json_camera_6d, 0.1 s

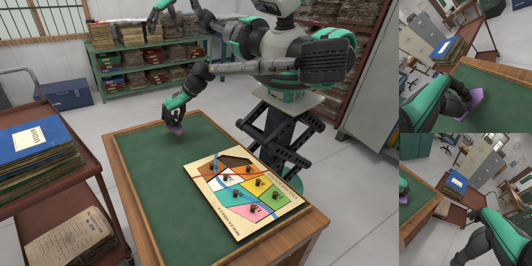R -147 -442 929, 1 83 56, -88 27 -39, 96, tips 15 -12 123, 21 106 124, 4 106 125, -13 107 122, -28 104 102. L -88 -40 804, 1 82 57, 100 -2 3, 4, tips 16 -37 125, 24 -53 125, 6 -59 126, -10 -41 62, -21 -40 56. Base. Camera 489, -1 -83 -56
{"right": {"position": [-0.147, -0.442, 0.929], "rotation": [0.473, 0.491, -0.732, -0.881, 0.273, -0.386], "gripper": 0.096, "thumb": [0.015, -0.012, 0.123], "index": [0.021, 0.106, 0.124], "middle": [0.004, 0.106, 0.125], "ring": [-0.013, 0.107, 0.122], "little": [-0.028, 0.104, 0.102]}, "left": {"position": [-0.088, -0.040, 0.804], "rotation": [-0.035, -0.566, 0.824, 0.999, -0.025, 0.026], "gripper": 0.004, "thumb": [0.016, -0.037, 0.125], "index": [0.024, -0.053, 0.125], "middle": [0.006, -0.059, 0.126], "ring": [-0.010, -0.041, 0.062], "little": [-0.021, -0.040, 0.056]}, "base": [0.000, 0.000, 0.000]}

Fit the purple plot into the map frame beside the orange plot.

{"right": {"position": [-0.146, -0.442, 0.929], "rotation": [0.473, 0.492, -0.731, -0.881, 0.273, -0.387], "gripper": 0.096, "thumb": [0.015, -0.012, 0.123], "index": [0.021, 0.106, 0.124], "middle": [0.004, 0.106, 0.125], "ring": [-0.013, 0.107, 0.122], "little": [-0.028, 0.104, 0.102]}, "left": {"position": [-0.035, -0.017, 0.769], "rotation": [-0.318, -0.535, 0.783, 0.948, -0.183, 0.260], "gripper": 0.000, "thumb": [0.015, -0.041, 0.124], "index": [0.024, -0.054, 0.125], "middle": [0.006, -0.056, 0.124], "ring": [-0.010, -0.041, 0.062], "little": [-0.021, -0.040, 0.056]}, "base": [0.000, 0.000, -0.001]}
